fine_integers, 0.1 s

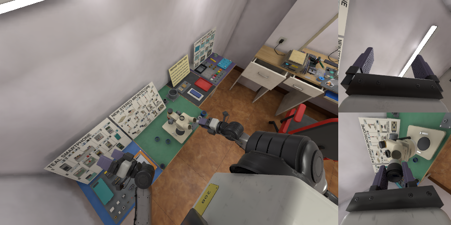R 225 -372 334, 79 7 -61, -58 -24 -78, 36. L 424 89 458, 94 31 16, -25 28 93, 94. Base. Camera 203 -46 972, 31 -34 -89, -74 -68 0
22476,-37179,33448,-19021,14332,-8759,3565,42437,8948,45753,6744,13851,12568,9361,0,0,0

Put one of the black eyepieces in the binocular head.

23801,-38213,32658,-19068,15824,-7417,2205,42477,8922,45777,6735,13853,12568,9361,16,5,0
